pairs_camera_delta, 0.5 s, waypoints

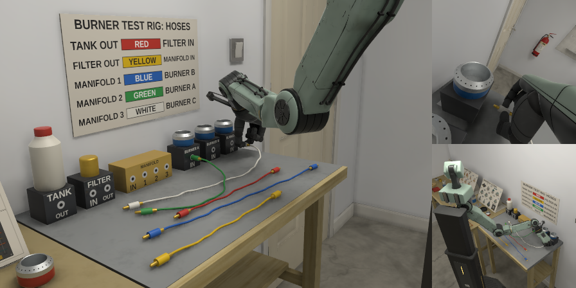R 100 11 1357, -9 93 35, 68 -20 71, 0, tips 21 41 127, 25 67 130, 8 54 76, -13 51 68. Base. Camera 383, -2 -97 -25

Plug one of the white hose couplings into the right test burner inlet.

position x=-4 y=+0 z=+4 rotation rx=+0.2 ry=+0.1 rz=+0.1 grip=-1 thumb thumb_x=+5 thumb_y=+23 thumb_z=-13 index index_x=+4 index_y=-21 index_z=-14 middle middle_x=+0 middle_y=+0 middle_z=+0 ring ring_x=+0 ring_y=+0 ring_z=+0 | base forward=+0 left=+0 turn_left=+0.0
